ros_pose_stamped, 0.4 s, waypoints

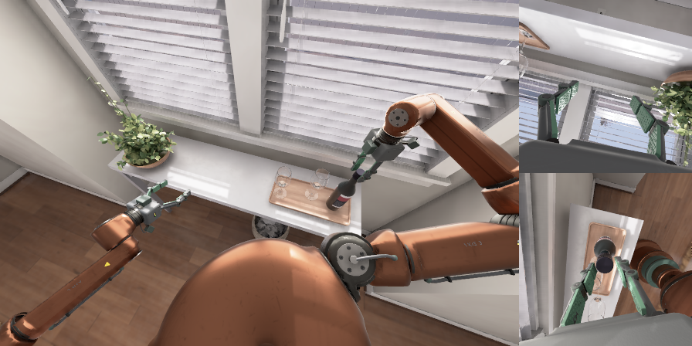R 264 -542 314, -1 0 -100, -95 31 1, 44. L 592 126 204, 58 -69 -42, 77 64 0, 112. Camera 102 -32 862, 50 -25 -83, -45 -89 0
right_pose: {position: {x: 0.2643, y: -0.5424, z: 0.3143}, orientation: {x: 0.588, y: -0.809, z: -0.001, w: 0.003}}
right_gripper: {position: 0.0443}
left_pose: {position: {x: 0.5917, y: 0.1264, z: 0.2044}, orientation: {x: 0.356, y: 0.765, z: -0.226, w: 0.487}}
left_gripper: {position: 0.1125}

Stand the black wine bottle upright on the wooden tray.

right_pose: {position: {x: 0.2645, y: -0.5429, z: 0.3133}, orientation: {x: 0.588, y: -0.809, z: -0.001, w: 0.004}}
right_gripper: {position: 0.0662}
left_pose: {position: {x: 0.5919, y: 0.1259, z: 0.2043}, orientation: {x: 0.356, y: 0.765, z: -0.226, w: 0.486}}
